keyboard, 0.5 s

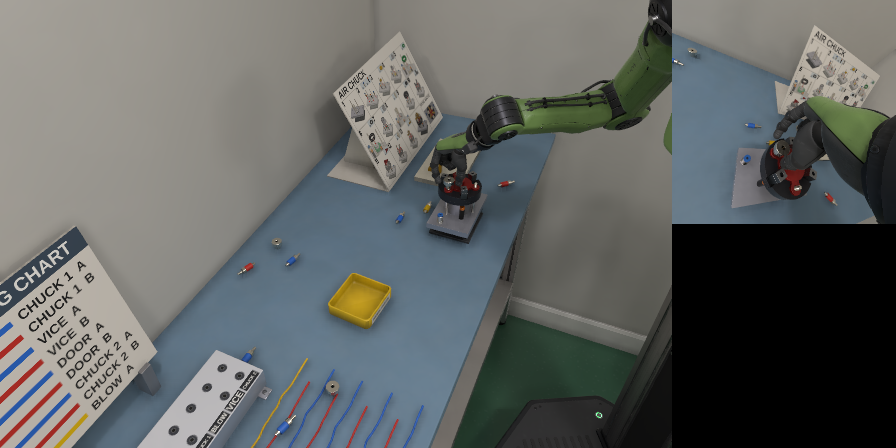R 206 746 1011, -2 100 -2, -59 0 81, 11, tips 1 29 125, 29 65 126, 7 45 74, -10 41 67. Base. Camera 898, -4 65 76, 100 7 0

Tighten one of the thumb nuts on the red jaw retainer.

> x11 thumb 11 8 -1 index -7 -9 -3
